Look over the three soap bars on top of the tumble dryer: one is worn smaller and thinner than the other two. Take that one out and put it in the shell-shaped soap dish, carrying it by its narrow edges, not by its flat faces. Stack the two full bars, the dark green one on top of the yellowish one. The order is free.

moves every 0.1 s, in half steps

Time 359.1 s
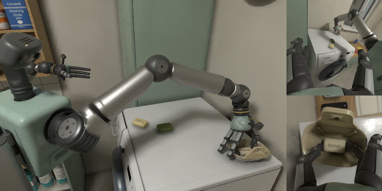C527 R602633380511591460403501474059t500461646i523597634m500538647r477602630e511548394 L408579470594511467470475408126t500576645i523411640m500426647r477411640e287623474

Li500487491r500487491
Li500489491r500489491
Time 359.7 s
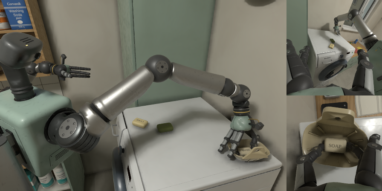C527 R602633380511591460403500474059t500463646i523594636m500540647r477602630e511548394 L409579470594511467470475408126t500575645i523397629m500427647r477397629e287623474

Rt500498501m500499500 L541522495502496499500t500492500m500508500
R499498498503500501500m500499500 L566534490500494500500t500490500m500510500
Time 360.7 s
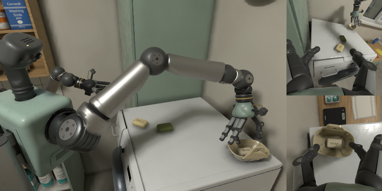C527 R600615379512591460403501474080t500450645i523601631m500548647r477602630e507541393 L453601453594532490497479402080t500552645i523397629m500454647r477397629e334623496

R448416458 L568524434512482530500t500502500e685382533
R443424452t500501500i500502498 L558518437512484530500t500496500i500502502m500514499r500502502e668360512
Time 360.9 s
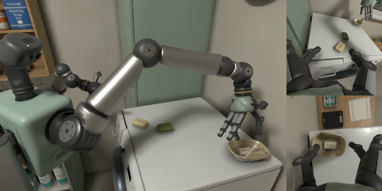C527 R595606375512591460403501474079t500450645i523600632m500548647r477602630e501533392 L460604447590543497505484401078t500551645i523397629m500456647r477397629e354611500

R443434452i500503497 L550514439511486528500t500501500i500501500m500501500r500501500e635334494
R443434452 L553514440510488529500t500495500e613316468
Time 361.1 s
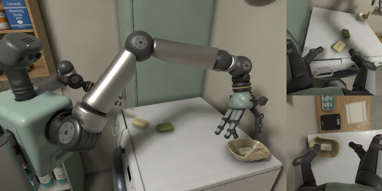C527 R589600370512591460403501474079t500451645i523600632m500548647r477602630e495527391 L466606441586552504511489401072t500550645i523399631m500461647r477399631e369593499

R439428450501502502500 L559516438511488531500t500498500m500498500e610324439
R439424450i500504496 L567518436512488533500t500496500i500496496m500497500r500496496e608340411
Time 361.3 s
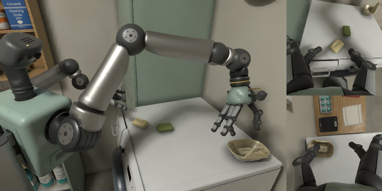C527 R583592364511591460403501475079t500451645i523600632m500548647r477602630e488522390 L473608434579561510516495401072t500548645i523402633m500458647r477402633e381574493

R442422450 L575520434510490533500t500497500i500496496r500496496e596364394
R447430456i500503497 L583520439508496530500i500496496r500496496e578394391
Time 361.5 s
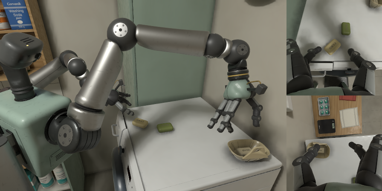C527 R577583359512591460403501475079t500451645i523600631m500548647r477602630e482517388 L481611428570570515520501402072t500547645i523401632m500457647r477401632e392558481

R457444469 L590520451506502527500e561420396
R472464484 L594522467502508520500e552460417
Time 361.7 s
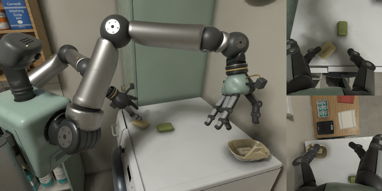C527 R573578356511591460403501475079t500451645i523600632m500548647r477602630e477515388 L491614423563576517519506402072t500546645i523402633m500456647r477402633e399549469

R485482495i500503498 L600522482500512512500e549502444
L600524494496516505500i500496496r500496496e545534470
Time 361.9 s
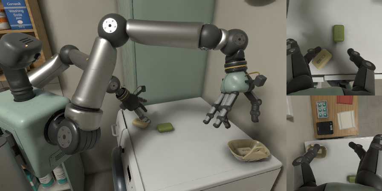C527 R572577355511591460403501475079t500451645i523601631m500548647r477602630e476514388 L502617421561578514515506401072t500546645i523402633m500456647r477402633e404548462

Ri500503497 L596524503494520501500e538554490
R497498499 L581522509492520498500
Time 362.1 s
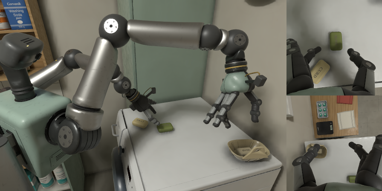C527 R573578356511591460403501475079t500451645i523602630m500548647r477602630e476514388 L510619422561579509509504401072t500546645i523402633m500456647r477402633e409553460

Ri500501499 L561516509493516495500
L536508507494512494500i500496496r500494494
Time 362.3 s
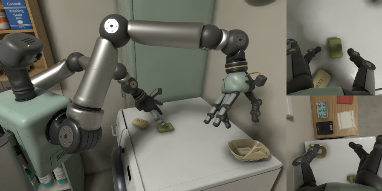C527 R573578356511591460403500475079t500451645i523603629m500548647r477602630e476514388 L519622423562578503503501400072t500546645i523402633m500456647r477402633e411557460

L512500500
Lr500496496
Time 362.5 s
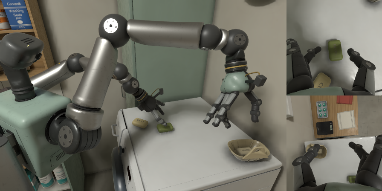C527 R573577356511591460403501475079t500451645i523603629m500548647r477602630e476514388 L520622423563578501501501400072t500546645i523402633m500456647r477401633e411558460

Lr500496496
Li500496496
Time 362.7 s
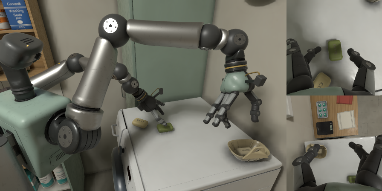C527 R573577356511591460403501475079t500451645i523603629m500548647r477602630e476514388 L520622423563578501501500400072t500546645i523402634m500456647r477402633e411558461

Lr500496496
hold
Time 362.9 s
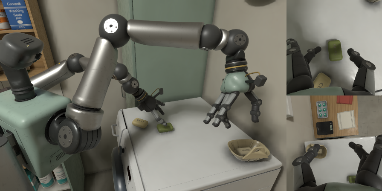C527 R573577356511591460403500475079t500451645i523603629m500548647r477602630e476514388 L520622423563578501501500400072t500546645i523403634m500456647r477402633e411558461

L494496497
hold
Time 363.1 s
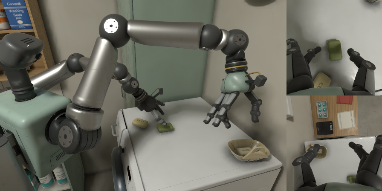C527 R573577356511591460403500475079t500451645i523603629m500548647r477602630e476514388 L520621423563578501501500400072t500546645i523403634m500456647r477402633e411558461

Li500496496r500496496
hold
hold
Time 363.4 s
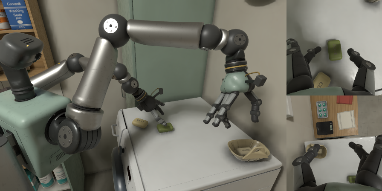C527 R573577356511591460403501475079t500451645i523603629m500548647r477602630e476514388 L520621423563578501501500400072t500546645i523403634m500456647r477402633e411558461

L500514496500498500500
L502532492i500496497r500496496
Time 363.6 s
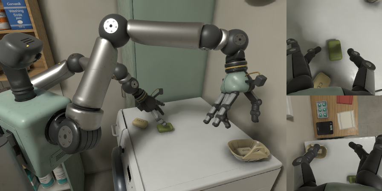C527 R573577356511591460403501475079t500451645i523603629m500548647r477602630e476514388 L520623422563578501502500400072t500546645i523403634m500456647r477402633e411559460

L503542494500498500500
L502542499
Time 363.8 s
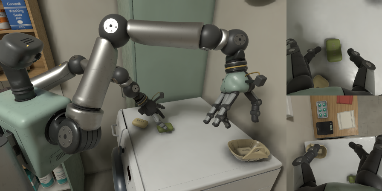C527 R573577356511591460403501475079t500451645i523603629m500548647r477602630e476514388 L521627422563578502502500400072t500546645i523402633m500456647r477402633e413561460

L498536501i500496496
L497526499r500496496
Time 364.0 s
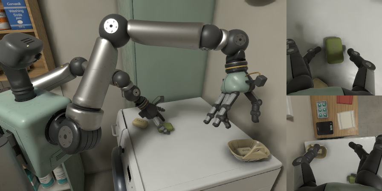C527 R573577356511591460403500475079t500451645i523603629m500548647r477602630e476514388 L521632422563578502502500400072t500546645i523400632m500456647r477402634e413563460

L496512498i500496497
Li500498498
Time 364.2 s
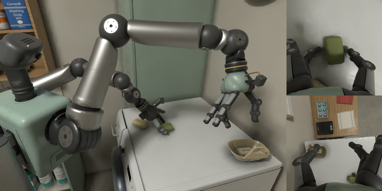C527 R573577356511591460403500475079t500451645i523603629m500548647r477602630e476514388 L521633422563578502502500400072t500546645i523401632m500456647r477403634e414564460

Li500496496
Li500498498
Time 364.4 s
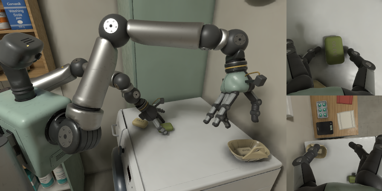C527 R573577356511591460403501475079t500451645i523603629m500548647r477602630e476514388 L521634422563578502502500400072t500546645i523398630m500456647r477403634e414564460

L496498500t500499500m500502500r500495495
Lt500495500m500505500
Lt500492500m500508500
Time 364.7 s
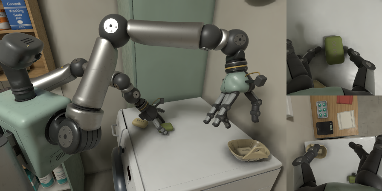C527 R573577356511591460403501475079t500451645i523603629m500548647r477602630e476514388 L521634422563578502502500400070t500545645i523397629m500458647r477402634e414564460

Lt500489500m500511500
Lt500488500m500511500
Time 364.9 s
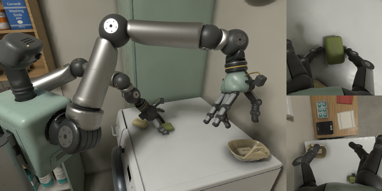C527 R573577356511591460403501475079t500451645i523603629m500548647r477602630e476514388 L521634422563578502502500400059t500540645i523397629m500463647r477402633e414564460

Lt500498500m500503500
Lt500492498i500504503m500512497r500497497
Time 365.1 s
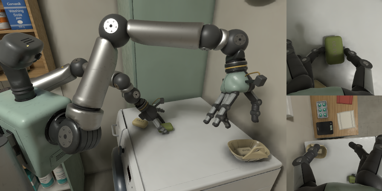C527 R573577356511591460403501475079t500451645i523603629m500548647r477602630e476514388 L521634422563578502502500400051t500536645i523397629m500467647r477402633e414564460

Lt500486496i500506505m500523493r500500499
L497496499t500480495i500506505m500530490r500503502
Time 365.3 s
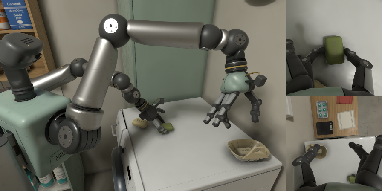C527 R573577356511591460403500475079t500451645i523603629m500548647r477602630e476514388 L521634422563578502502500400048t500535645i523400631m500469646r477404635e414564460

L495478499i500506505r500504503
L493460500500504500500t500480495i500506505m500530490r500503502
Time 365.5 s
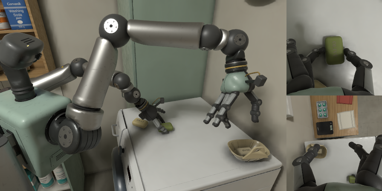C527 R573577356511591460403500475079t500451645i523603629m500548647r477602630e476514388 L521632422563578502502500400047t500534644i523403634m500470646r477408638e413564460

L483444503500514500500i500507505r500502501
L473436506500524500500i500507504
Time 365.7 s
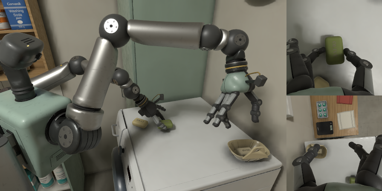C527 R573578356511591460403500475079t500451645i523603629m500548647r477602630e476514388 L520627422563578499498500400047t500534645i523407637m500470646r477412641e411561462

L465446511500530500500i500507504r500499499
L461460513500536500500i500507504
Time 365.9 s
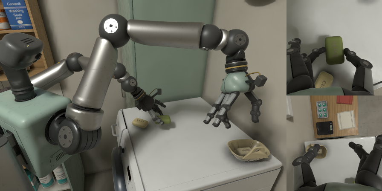C527 R573577356511591460403500475079t500451645i523603629m500548647r477602630e476514388 L517621423562578492487500401047t500534645i523412640m500470646r477415642e407558466

L461476513500540500500i500507504
L463484512500540500500i500507504
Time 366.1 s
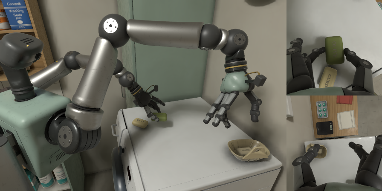C527 R573577356511591460403501475079t500451645i523603629m500548647r477602630e476514388 L513618424560578483473500404047t500534645i523416642m500470646r477416643e403557471

L460490511500538500500i500506503
L460494511500538500500
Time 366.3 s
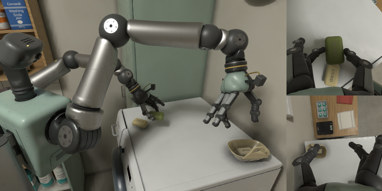C527 R573577356511591460403500475079t500451645i523603629m500548647r477602630e476514388 L509617425557578475459500409047t500534645i523419644m500470646r477416643e399557475

L459498509500536500500
L462500510500532500500e475490517
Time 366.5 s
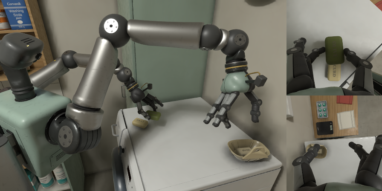C527 R573577356511591460403500475079t500451645i523603629m500548647r477602630e476514388 L505617426553578467447500415047t500534645i523421645m500470646r477416643e395558478

L468502509500524500500e480484509
L473500506500518500500e485490506
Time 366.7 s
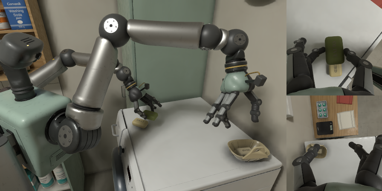C527 R573577356511591460403501475079t500451645i523603629m500548647r477602630e476514388 L501617428550578462439500421047t500534645i523421645m500470646r477416643e393556480

L483500503500510500500
hold
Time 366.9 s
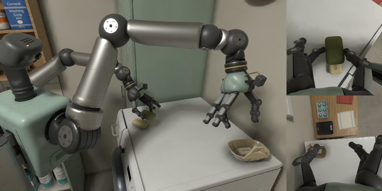C527 R573577356511591460403501475079t500451645i523603629m500548647r477602630e476514388 L500618428548578459435500424047t500534645i523421645m500470646r477416643e391555480

hold
L485500506500498500500e490490503
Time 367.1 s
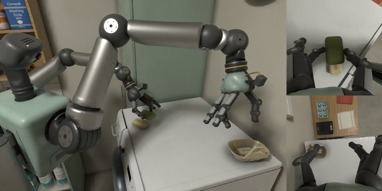C527 R573577356511591460403500475079t500451645i523603629m500548647r477602630e476514388 L500618428548578459435500424047t500534645i523421645m500470646r477416643e391555480

L468500513e474480508
L459504521500496500500e464478514
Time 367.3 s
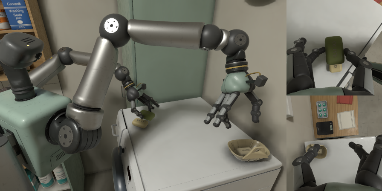C527 R573578356511591460403500475079t500451645i523603629m500548647r477602630e476514388 L497618429548578460436500423047t500534645i523421645m500470646r477416643e388553481

L456510520500496500500e464482514
L464518518500496500500e473494513
